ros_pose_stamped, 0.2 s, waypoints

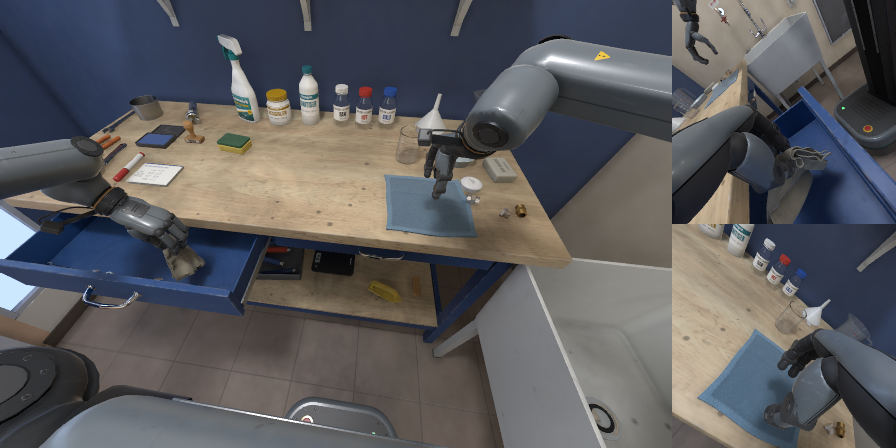R 559 -139 293, 0 -1 -100, 100 1 0, 50, tips 17 13 124, 26 79 125, 6 80 125, -16 80 121. L 413 454 139, 0 -8 -100, -1 100 -8, 2, tips 17 -40 122, 25 -58 124, 6 -59 124, -13 -56 121. Camera 127 11 627, 65 9 -76, 14 -99 0
right_pose: {position: {x: 0.5587, y: -0.1388, z: 0.2931}, orientation: {x: 0.704, y: 0.710, z: -0.003, w: 0.001}}
right_gripper: {position: 0.0495}
right_thumb: {thumb_x: 0.0166, thumb_y: 0.0133, thumb_z: 0.1238}
right_index: {index_x: 0.0265, index_y: 0.0792, index_z: 0.1247}
right_middle: {middle_x: 0.0056, middle_y: 0.0795, middle_z: 0.1245}
right_ring: {ring_x: -0.0156, ring_y: 0.0801, ring_z: 0.1211}
left_pose: {position: {x: 0.4133, y: 0.4539, z: 0.1390}, orientation: {x: 0.007, y: -0.999, z: 0.041, w: 0.000}}
left_gripper: {position: 0.0023}
left_thumb: {thumb_x: 0.0175, thumb_y: -0.0400, thumb_z: 0.1215}
left_index: {index_x: 0.0245, index_y: -0.0584, index_z: 0.1240}
left_middle: {middle_x: 0.0056, middle_y: -0.0592, middle_z: 0.1241}
left_ring: {ring_x: -0.0134, ring_y: -0.0559, ring_z: 0.1207}

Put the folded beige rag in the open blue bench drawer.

right_pose: {position: {x: 0.5586, y: -0.1390, z: 0.2931}, orientation: {x: 0.704, y: 0.710, z: -0.003, w: 0.001}}
right_thumb: {thumb_x: 0.0162, thumb_y: 0.0136, thumb_z: 0.1236}
right_index: {index_x: 0.0269, index_y: 0.0793, index_z: 0.1247}
right_ring: {ring_x: -0.0159, ring_y: 0.0804, ring_z: 0.1211}
left_pose: {position: {x: 0.4129, y: 0.4449, z: 0.1820}, orientation: {x: 0.014, y: -0.998, z: 0.061, w: 0.002}}
left_gripper: {position: 0.0000}
left_thumb: {thumb_x: 0.0185, thumb_y: -0.0469, thumb_z: 0.1196}
left_index: {index_x: 0.0246, index_y: -0.0531, index_z: 0.1223}
left_middle: {middle_x: 0.0056, middle_y: -0.0581, middle_z: 0.1238}
left_ring: {ring_x: -0.0134, ring_y: -0.0549, ring_z: 0.1207}
